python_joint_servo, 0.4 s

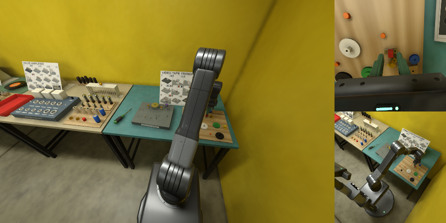R joints 15 51 71 0 58 -100, 603 -217 911, 0 1 -100, 99 -11 0, 28. Torso joints 481. Base. Head 8 43. Camera -86 10 1527, 72 10 -69, 14 -99 0
arm.servo_j([0.270, 0.890, 1.246, 0.008, 1.006, -1.738])
arm.gripper.move(0.028)
torso.move(0.481)
base.move(0.000, 0.000, 0.000)
head.move(0.141, 0.759)

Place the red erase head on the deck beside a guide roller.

arm.servo_j([0.280, 0.908, 1.243, 0.000, 0.989, -1.700])
